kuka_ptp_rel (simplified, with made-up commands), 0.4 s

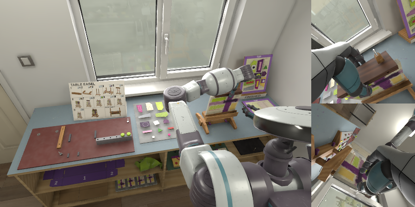R joints 116 70 -131 93 -147 -56 129, 724 -337 220, 87 49 3, -49 87 -1, 30, tips 21 33 153, 30 83 155, 6 83 154. L joints 109 7 -81 86 47 -94 81, 791 -185 327, 2 0 -100, -99 -14 -2, 71, tips 21 -12 153, 34 -104 155, 9 -104 155. Torso joints 477. Base. Camera -179 419 1112, 74 -8 -67, -9 -100 2

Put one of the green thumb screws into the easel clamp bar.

L: PTP_REL {A1 1.56, A2 -0.32, A3 1.72, A4 -0.41, A5 1.22, A6 -1.61, A7 -1.25}
L: GRIP(70.8)
